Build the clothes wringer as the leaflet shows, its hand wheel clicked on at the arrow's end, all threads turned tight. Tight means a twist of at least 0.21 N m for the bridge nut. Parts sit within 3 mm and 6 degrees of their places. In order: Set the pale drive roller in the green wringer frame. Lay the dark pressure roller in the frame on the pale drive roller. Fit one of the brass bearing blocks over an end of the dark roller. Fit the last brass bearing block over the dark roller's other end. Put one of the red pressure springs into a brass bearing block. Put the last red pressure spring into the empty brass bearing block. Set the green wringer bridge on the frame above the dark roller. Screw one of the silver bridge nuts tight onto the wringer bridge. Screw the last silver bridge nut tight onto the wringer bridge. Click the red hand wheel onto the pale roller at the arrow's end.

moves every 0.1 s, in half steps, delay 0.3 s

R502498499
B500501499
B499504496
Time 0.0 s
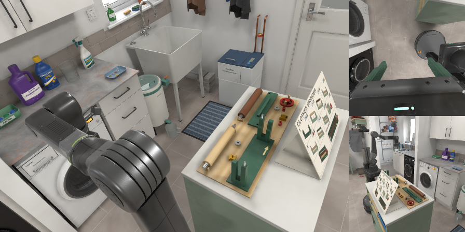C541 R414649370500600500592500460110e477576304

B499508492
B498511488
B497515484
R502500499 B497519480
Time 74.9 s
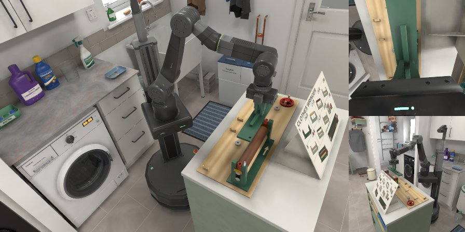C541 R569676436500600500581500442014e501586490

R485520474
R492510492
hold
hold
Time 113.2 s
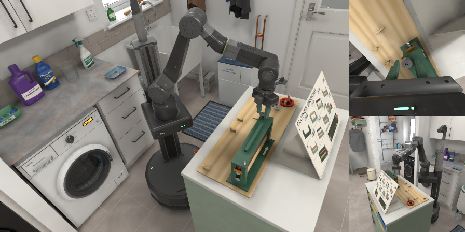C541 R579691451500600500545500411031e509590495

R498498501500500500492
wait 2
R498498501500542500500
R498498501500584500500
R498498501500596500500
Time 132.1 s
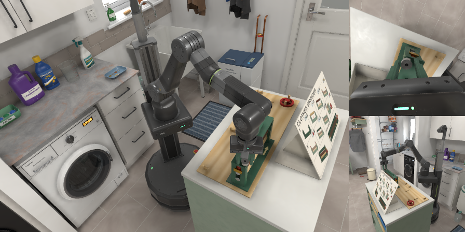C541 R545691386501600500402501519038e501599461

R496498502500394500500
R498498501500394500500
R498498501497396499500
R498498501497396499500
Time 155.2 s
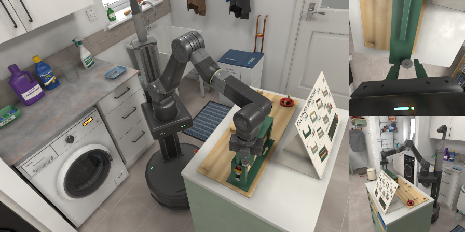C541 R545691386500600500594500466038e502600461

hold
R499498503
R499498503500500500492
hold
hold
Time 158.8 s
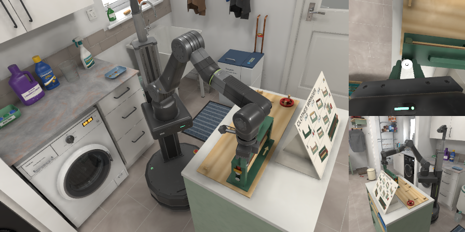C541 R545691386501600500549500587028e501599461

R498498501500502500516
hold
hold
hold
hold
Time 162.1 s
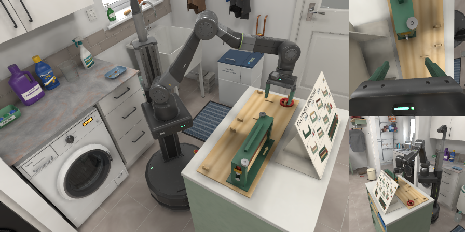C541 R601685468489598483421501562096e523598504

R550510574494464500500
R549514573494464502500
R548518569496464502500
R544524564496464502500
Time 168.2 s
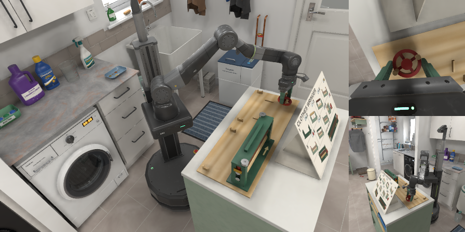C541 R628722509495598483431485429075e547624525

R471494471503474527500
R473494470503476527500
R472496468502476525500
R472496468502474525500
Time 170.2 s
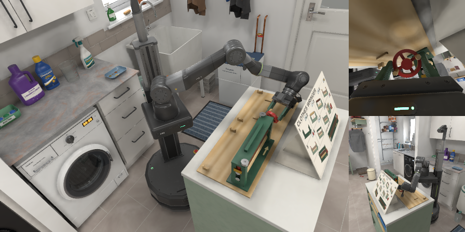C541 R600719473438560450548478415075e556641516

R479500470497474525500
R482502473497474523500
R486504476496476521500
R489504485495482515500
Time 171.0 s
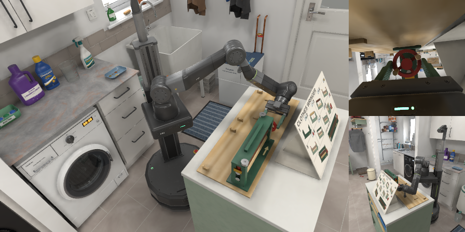C541 R592720461444536426579499439075e556640515

hold
R497498499
R488496487
R479496476
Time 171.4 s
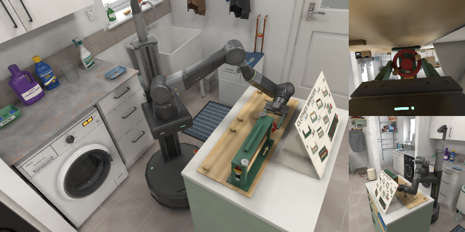C541 R592721460446534423581500442075e556640515

R479498474
R483498479
R487498484
R489498489
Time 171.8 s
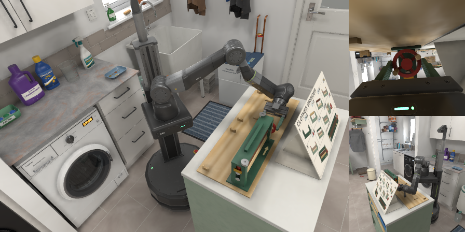C541 R591720458445534423581500442075e555639514

R493498494
hold
hold
hold
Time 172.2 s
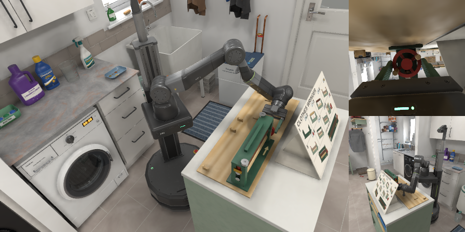C541 R587720454445534423581500442075e555637511

R493498494
R488498487
R485498485
R488498487
R492498492
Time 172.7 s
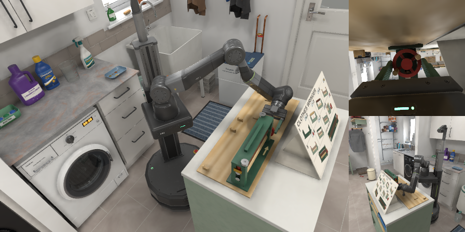C541 R587720453445534423581500442075e555637511

hold
R497498499
R499498503
R503498507
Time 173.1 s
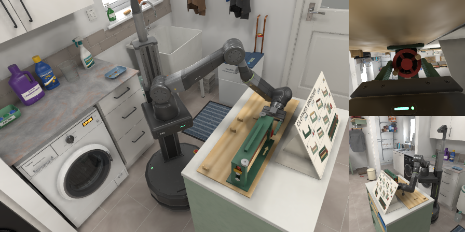C541 R586720451446534423581500442075e554636509

R504498509
R504498509
hold
hold
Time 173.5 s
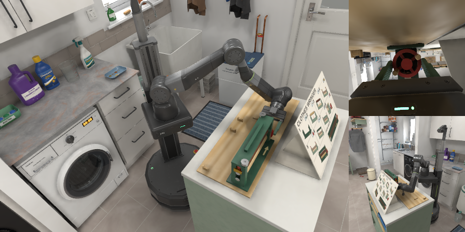C541 R586720451445534424581500442075e554636509

R502498506502500499521
hold
hold
hold
hold
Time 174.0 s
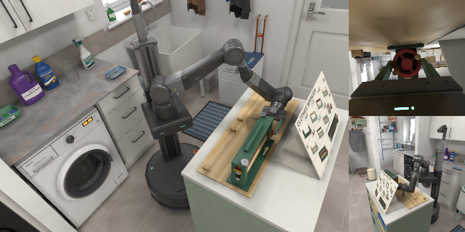C541 R586720452445534424581500442075e554637510

hold
hold
hold
hold
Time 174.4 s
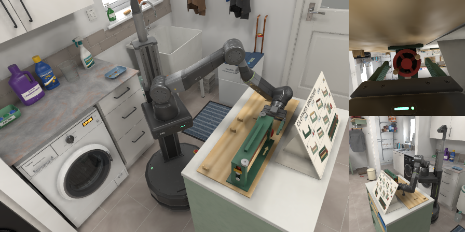C541 R587720453446534423582500442096e554637510

hold
R508494514
R519488529503500497500
R525476539511500491500
R526464543520500485500
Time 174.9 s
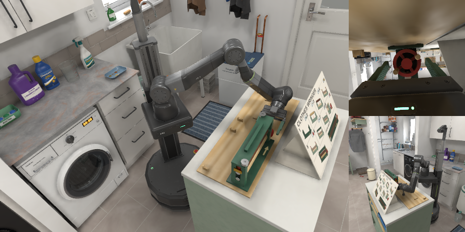C541 R587720453445535424581500442096e554637510

R525460539525500481500
R519460531527500480500
R517462525527500480500
R514466524525500483500
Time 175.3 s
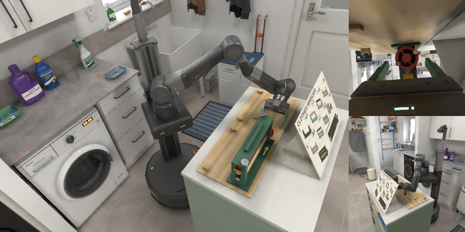C541 R592716460448544427581500442096e552632514

R512474519519500488500
R507482512511500491500
R502492506507500495500
hold
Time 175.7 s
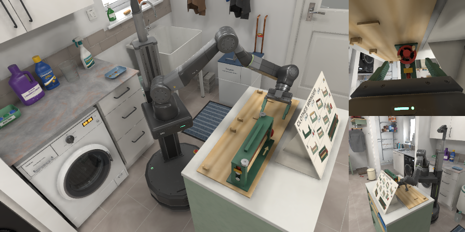C541 R596708466456564438581500442096e546621515

R497498499
hold
hold
hold
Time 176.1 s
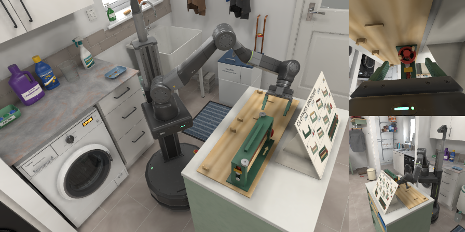C541 R598706468458570442581500442096e544619515

hold
hold
hold
hold
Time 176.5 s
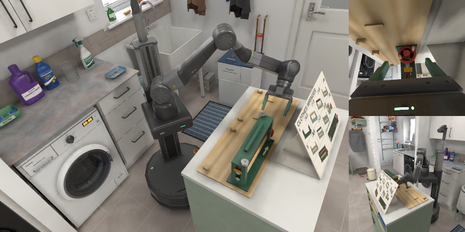C541 R598705468458570442581500442096e544619515

hold
hold
hold
hold
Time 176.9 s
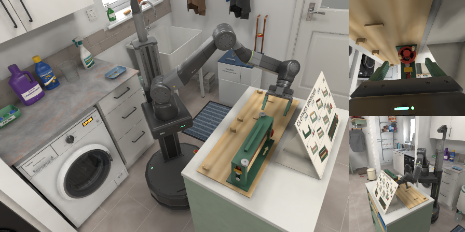C541 R598705468458570441581500442096e544619515

done
